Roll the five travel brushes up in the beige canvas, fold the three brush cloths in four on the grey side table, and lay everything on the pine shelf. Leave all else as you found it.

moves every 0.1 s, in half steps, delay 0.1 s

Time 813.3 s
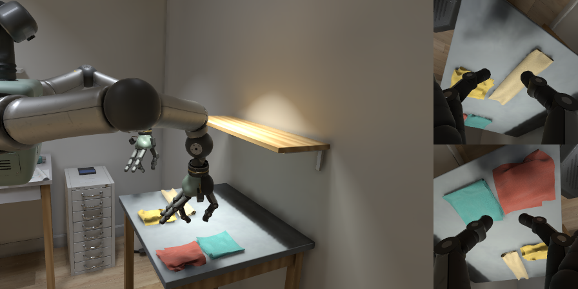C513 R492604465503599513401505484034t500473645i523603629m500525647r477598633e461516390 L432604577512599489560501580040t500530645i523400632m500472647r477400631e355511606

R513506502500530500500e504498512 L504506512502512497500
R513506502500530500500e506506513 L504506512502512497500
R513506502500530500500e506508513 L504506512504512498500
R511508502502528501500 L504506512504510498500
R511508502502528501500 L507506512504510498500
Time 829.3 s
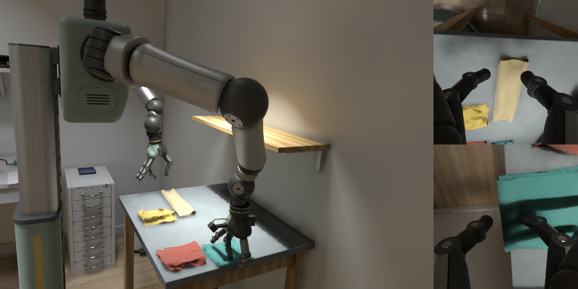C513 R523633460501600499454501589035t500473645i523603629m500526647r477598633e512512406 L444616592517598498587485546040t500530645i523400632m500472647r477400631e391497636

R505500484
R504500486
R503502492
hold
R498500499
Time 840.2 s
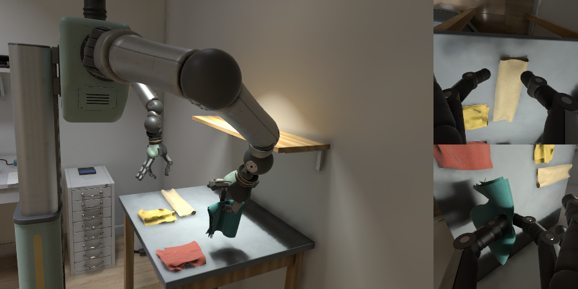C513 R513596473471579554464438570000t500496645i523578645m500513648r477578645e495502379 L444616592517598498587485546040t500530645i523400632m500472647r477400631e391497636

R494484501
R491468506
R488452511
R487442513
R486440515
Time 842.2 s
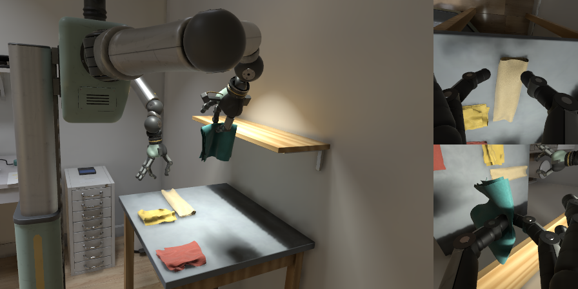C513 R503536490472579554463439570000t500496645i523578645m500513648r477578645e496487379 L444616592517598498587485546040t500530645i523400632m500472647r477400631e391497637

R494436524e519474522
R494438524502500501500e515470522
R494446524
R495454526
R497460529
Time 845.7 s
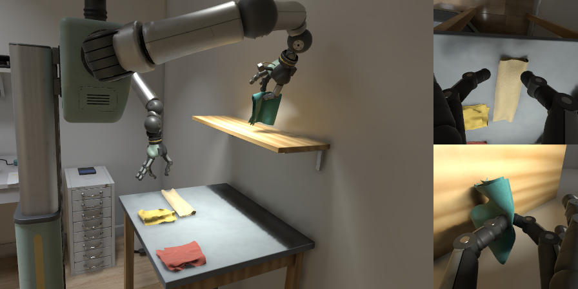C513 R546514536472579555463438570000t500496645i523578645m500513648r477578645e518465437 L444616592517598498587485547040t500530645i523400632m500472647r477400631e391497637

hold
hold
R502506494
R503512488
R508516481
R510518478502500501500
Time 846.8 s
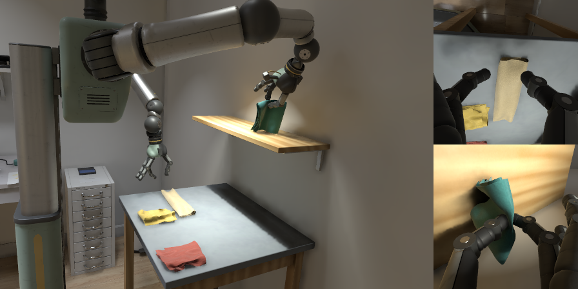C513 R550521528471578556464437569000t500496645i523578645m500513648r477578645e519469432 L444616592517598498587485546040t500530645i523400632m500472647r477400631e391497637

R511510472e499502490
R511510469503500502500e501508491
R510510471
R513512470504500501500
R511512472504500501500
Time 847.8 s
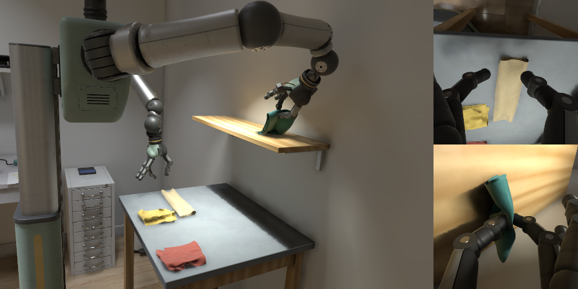C513 R558527514468573561466431565000t500496645i523578645m500513648r477578645e518473424 L444616592517598498587485546040t500530645i523400632m500472647r477400631e391497637

R510512473
R510512473502500501500
R510514473503500499500
R510514473503500499500
R508514474502500501500
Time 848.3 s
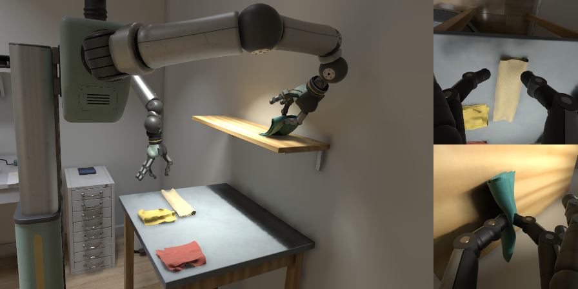C513 R561531507467571562467429563000t500496644i523578645m500513648r477578645e518475421 L444616592517598498587485546040t500530645i523400632m500472647r477400631e391497637

R509514472502500501500
R510514473503500502500
R510514473
R510514473502500501500
R509514475502500501500
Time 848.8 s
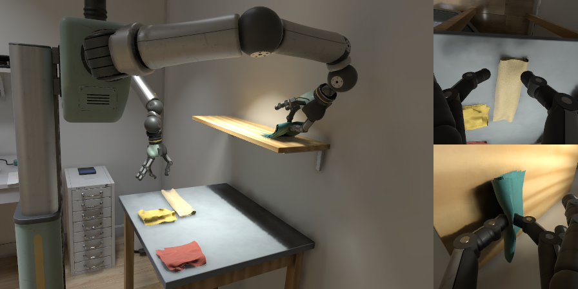C513 R565535500466569564468428561000t500496644i523578645m500513648r477578645e518476420 L444616592517598498587485547040t500530645i523400632m500472647r477400631e391497637

R509514475
R507512478502500501500
R506510480
R505508484
R502506489503500499500
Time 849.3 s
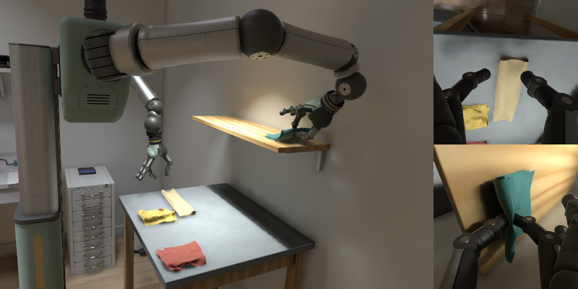C513 R568539494465568565469426560000t500496644i523578645m500513648r477578645e518477421 L444616592517598498587485546040t500530645i523400632m500472647r477400631e391497637

R499502494
hold
R497498498
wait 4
R496498499
hold
hold
hold
Rt500520487i500502499m500462476r500502499
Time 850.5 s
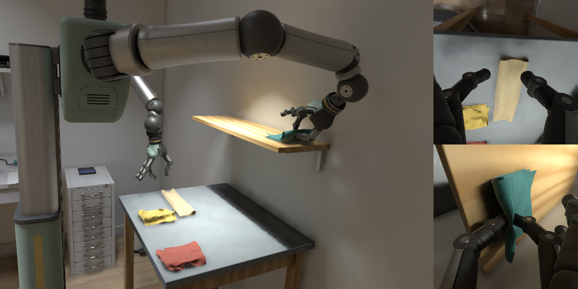C513 R568539494465567566469426559000t500496644i523578645m500513648r477578645e518478421 L444616592517598498587485546040t500530645i523400632m500472647r477400631e391497637

Rt500504495i500511494m500480489r500512494
Rt500485500i500517490m500503497r500517490
Rt500479501i500517489m500513499r500521487
Rt500477501i500515489m500517500
Rt500484500i500510492m500514501r500510492
Rt500493500i500507495m500505500
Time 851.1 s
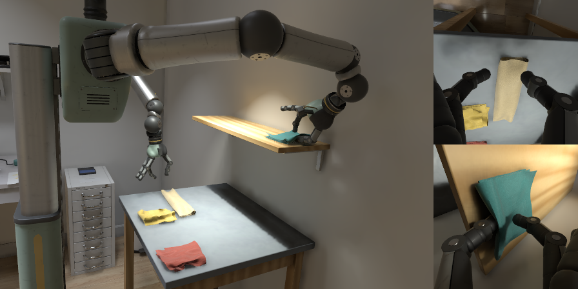C513 R568539494465567566469426559023t500479645i523596634m500520646r477598633e518478421 L444616592517598498587485546040t500530645i523400632m500472647r477400631e391497637

hold
hold
hold
Rt500499501
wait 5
R504494486t500494500m500503500
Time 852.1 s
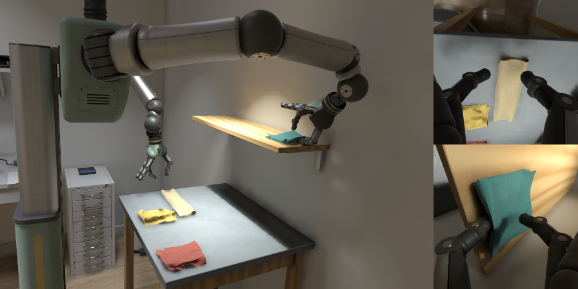C513 R568539493465567566469426559034t500474645i523603629m500526646r477602629e518478421 L444616592517598498587485546040t500530645i523400632m500472647r477400631e391497637

R513488470t500491500m500504500
R515476462
R510466459498500499500t500497500
R494454458497500498500
R474448459494500498500t500502500
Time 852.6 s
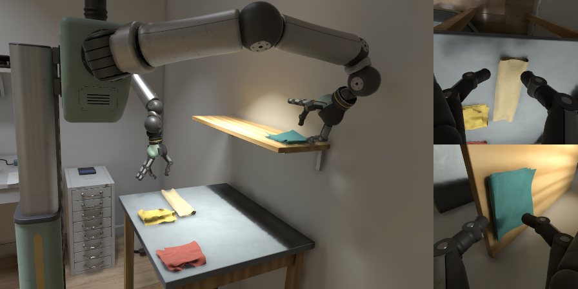C513 R572534485466568565468426560045t500467645i523603629m500529646r477602629e518473423 L444616592517598498587485546040t500530645i523400632m500472647r477400631e391497637

R460450459492500497500
R450454463492500497500
R444474468492500497500
R443490474492500497500
R439500477491500496500e467506433
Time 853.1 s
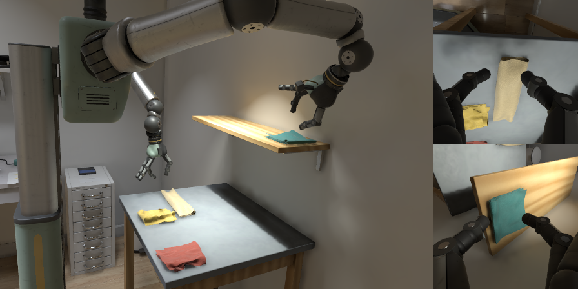C513 R560524475468573561467432565044t500468645i523603629m500530646r477602629e511466408 L444616592517598498587485547040t500530645i523400632m500472647r477400631e391497636

R435502479492500495500e465506436
R427504481492498495500
R422506480491498496500
R425508479491500496500
R427510481489500495500
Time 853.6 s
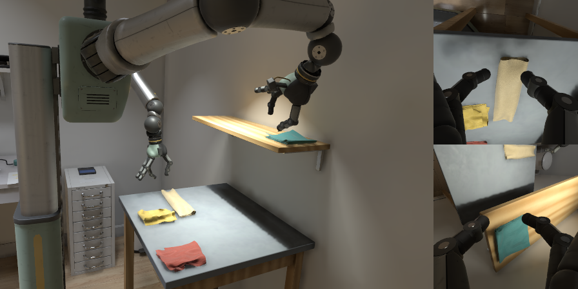C513 R544525470471579555464438570044t500468645i523603629m500530646r477602629e501470389 L444616592517598498587485546040t500530645i523400632m500472647r477400631e391497637

R430512483489500495500
R434514483491500496500
R441514485491498496500
R447516487489498495500
R457518489491500496500
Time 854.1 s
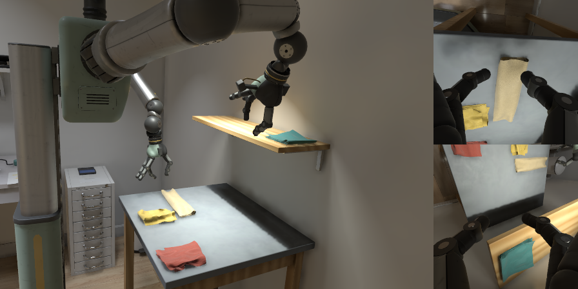C513 R525530465476586546460448576044t500468645i523603629m500530646r477602629e492476378 L444616592517598498587485546040t500530645i523400632m500472647r477400631e391497637

R462524489491500496500
R467532488491500496500
R469540489491500496500
R471550490491498496500
R475556491493498496500
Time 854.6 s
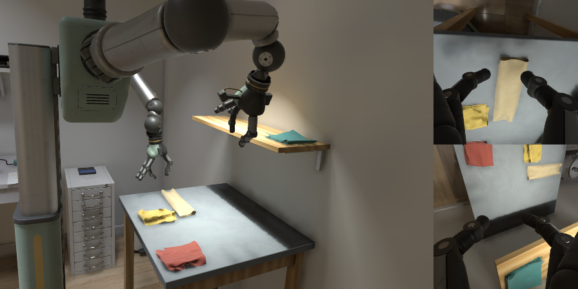C513 R516539462480590538459457580044t500468645i523603629m500530646r477602629e489480374 L444616592517598498587485546040t500530645i523400632m500472647r477400631e391497637

R475562491493500496500e493510496
R477564492492500495500
R477568492492500495500
R476574494491500496500
R478572493492500495500
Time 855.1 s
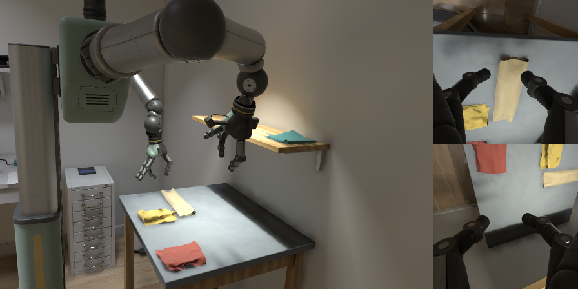C513 R510558460483594531457465583044t500468645i523603629m500530646r477602629e488483373 L444616592517598498587485546040t500530645i523400632m500472647r477400631e391497637

R477574492492500495500
R475570491492500495500
R475566491492500495500
R474564492492500495500
R474560492492500495500e517516514
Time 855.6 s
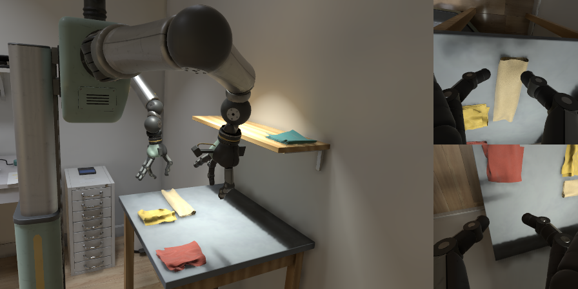C513 R504577458488597523456474586044t500468645i523603629m500530646r477602629e490487374 L444616592517598498587485546040t500530645i523400632m500472647r477400631e391497636

R472560491490500493500e519522515
R471558490490500493500
R471556493492500495500
R469558492491500496500e523526523 Le504500498
R469558492489498495500e527530525
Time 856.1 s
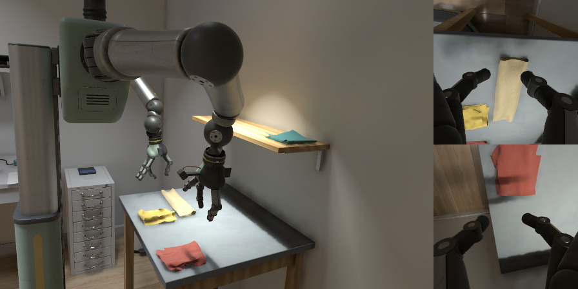C513 R497594456492599514455484588044t500468645i523603629m500530646r477602629e495492378 L444616592517598498587485546040t500530645i523400632m500472647r477400631e391497637

R469556492490498493500e528524530
R469558492490500493500e527530532
R469556492490500493500e522540531
R473550494492500495500e519538529
R474544495493500496500
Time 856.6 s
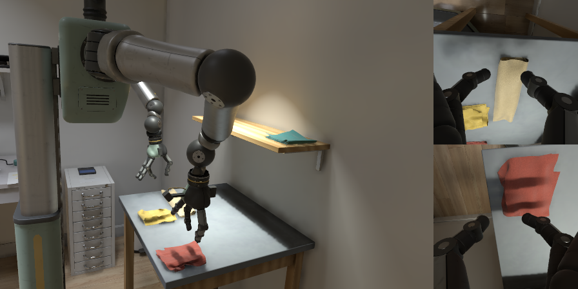C513 R490610454497600504454495588044t500468645i523603629m500530646r477602629e502501386 L444616592517598498587485546040t500530645i523400632m500472647r477400631e391497637

R479534496493500496500
R486524496495500497500
R492512497
hold
hold
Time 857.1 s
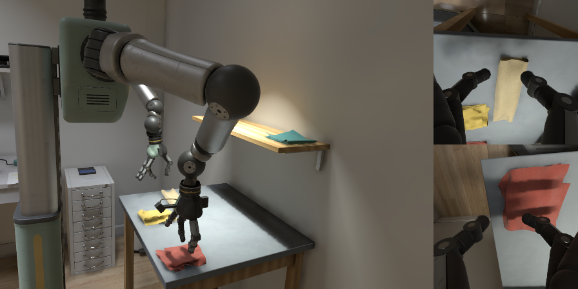C513 R486617453500600500454500589044t500468645i523603629m500530646r477602629e505507392 L444616592517598498587485546040t500530645i523400632m500472647r477400631e391497636

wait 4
R500500500
hold
hold
R498498499
hold
R498500499
R498508499
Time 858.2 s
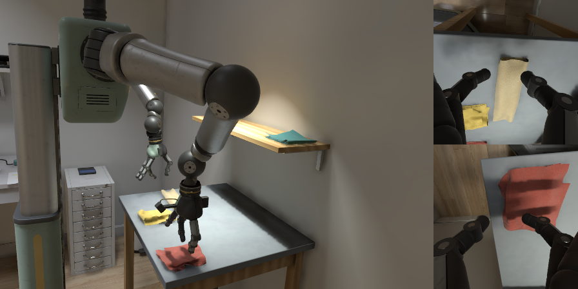C513 R486617453500600500454500589044t500468645i523603629m500530646r477602629e505507392 L444616592517598498587485546040t500530645i523400632m500472647r477400631e391497637

R500516500498500499500
R500524500
R500530500498500499500
R500532500
R500532500498498499500
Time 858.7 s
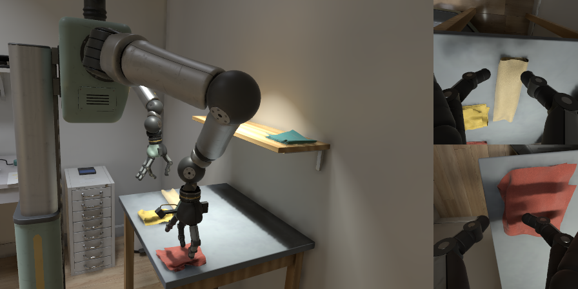C513 R486622453500600499454501589044t500468645i523603629m500530646r477602629e506510395 L444616592517598498587485546040t500530645i523400632m500472647r477400631e391497636

R498530499
R500526500499500497500
R501520498
R500514500
hold
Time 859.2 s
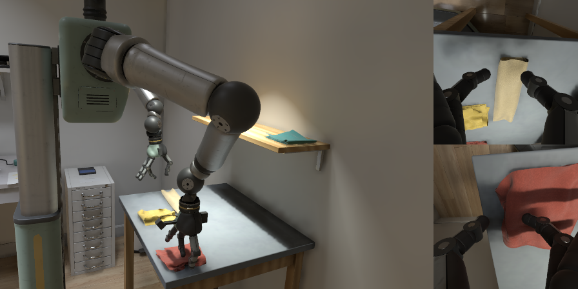C513 R487630453501600498453503588044t500468645i523603629m500530646r477602629e507514398 L444616592517598498587485546040t500530645i523400632m500472647r477400631e391497637

hold
hold
R498500499
hold
R498502499
hold
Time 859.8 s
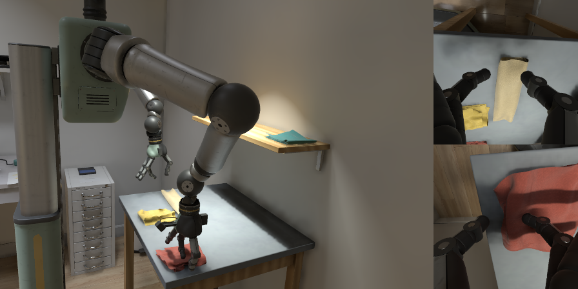C513 R487631453501600498454503589044t500468645i523603629m500530646r477602629e507515398 L444616592517598498587485547040t500530645i523400632m500472647r477400631e391497637

R498502499
hold
R499502497
R503502492
R503502488
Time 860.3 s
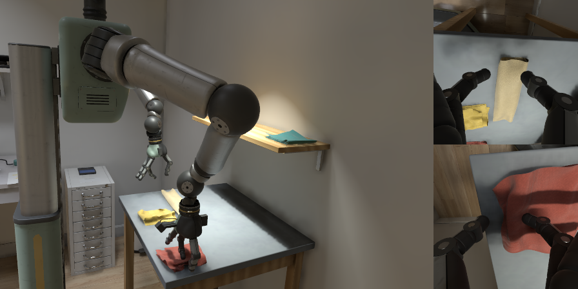C513 R487632453501600498453503588044t500468645i523603629m500530646r477602629e507515398 L444616592517598498587485546040t500530645i523400632m500472647r477400631e391497637

R504500486
R505500484
R507500483
R507500483
R509500482m500500501
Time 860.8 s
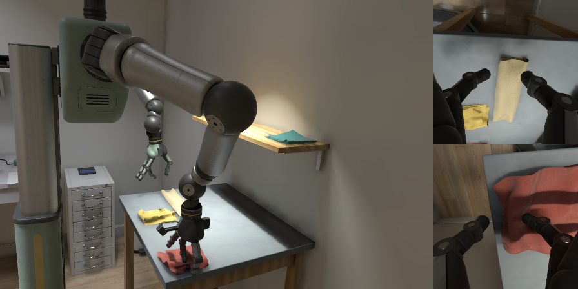C513 R489632449501600498453503588044t500468645i523603629m500530646r477602629e505514394 L444616592517598498587485546040t500530645i523400632m500472647r477400631e391497637

R510500481
R508500481
R506502480
R508502481
R508500481
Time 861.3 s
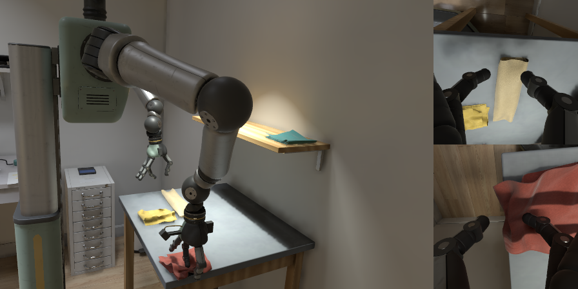C513 R492633445501600498453503588044t500468645i523603629m500530647r477602629e502512390 L444616592517598498587485546040t500530645i523400632m500472647r477400631e391497637

R508498481
R507500483m500500499
R507502486
R506502487
R503500488
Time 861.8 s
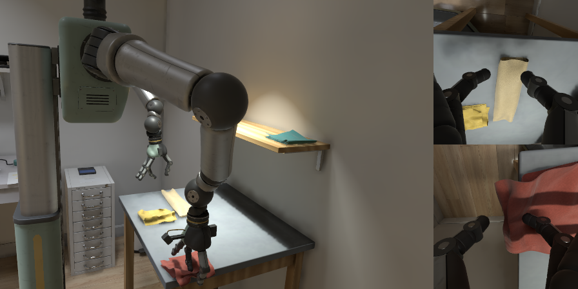C513 R494633440501600498454503589044t500468645i523603629m500530646r477602629e500511386 L444616592517598498587485546040t500530645i523400632m500472647r477400631e391497637

R501500491
hold
hold
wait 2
R498498499505500503500t500498500m500502501
R499498497512500508500t500494500m500506501
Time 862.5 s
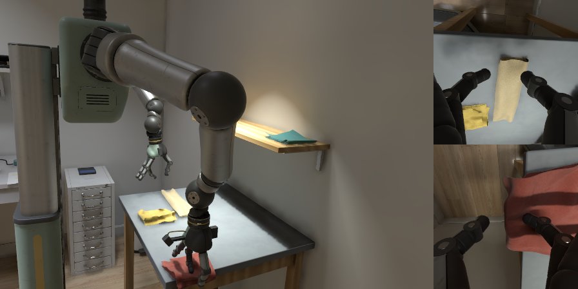C513 R495633439501600498453502588044t500468645i523603629m500530646r477602629e499510385 L444616592517598498587485546040t500530645i523400632m500472647r477400631e391497637

R499498497518500512500m500507501e466494464
R498500496523500513500m500504500
R499500494527502513500
R499500497527502513500
R501502498525500514500
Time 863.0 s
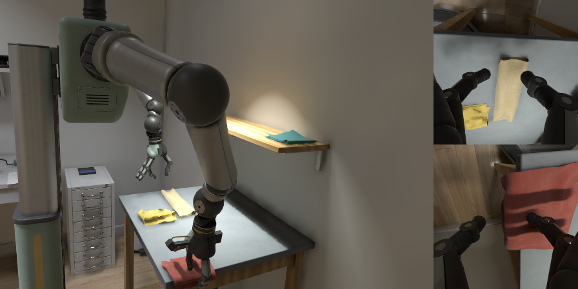C513 R495633439490598518455479587055t500463645i523603629m500536647r477602629e491508376 L444616591517598498587485546040t500530645i523400632m500472647r477400631e391497637

R501502498525500514500
R499504497527500513500
R499504497527502513500
R497504498527502513500
R497504498526500512500
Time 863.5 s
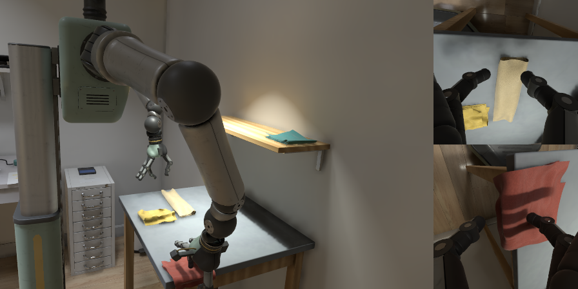C513 R495634439478589541459454579056t500463645i523603629m500536647r477602629e487507373 L444616592517598498587485546040t500530645i523400632m500472647r477400631e391497637

R498504499525500514500
R499504502526500515500
R498504503526500512500
R496504502526502512500
R496502502525502514500
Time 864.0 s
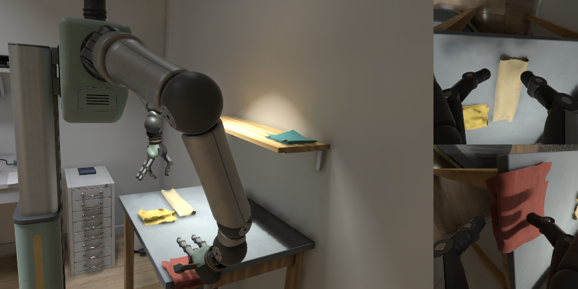C513 R494635440468573560466432565056t500463645i523603629m500536647r477602629e488511375 L444616592517598498587485546040t500530645i523400632m500472647r477400631e391497636

R496502502526500515500
R495502504524500511500
R495502504521500509500
R498502503516500508500
R498500503511500505500
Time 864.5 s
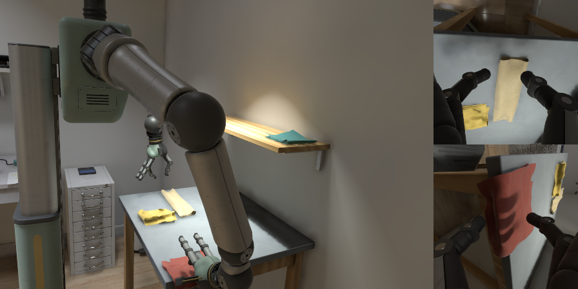C513 R494635441460554574475416548056t500463645i523603629m500536647r477602629e490519380 L444616592517598498587485546040t500530645i523400632m500472647r477400631e391497637

R497500501505502503500
hold
R497498501500500500500
hold
hold
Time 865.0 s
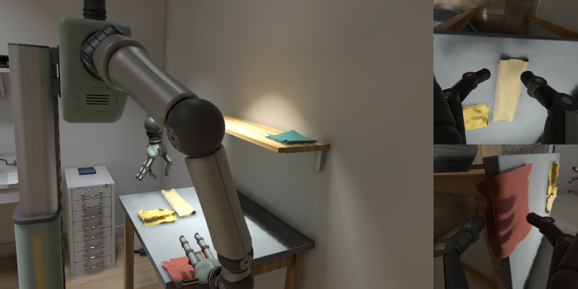C513 R494635441460550576477414545056t500463645i523603629m500536647r477602629e490522381 L444616592517598498587485546040t500530645i523400632m500472647r477400631e391497637

hold
R500500500506500502500t500504500m500496500
R498502499513500506500t500505500m500495500
R498504499514500507500t500505500m500495500
R498504499513500506500t500505500m500495500
R498502499514500504500t500505500m500494500
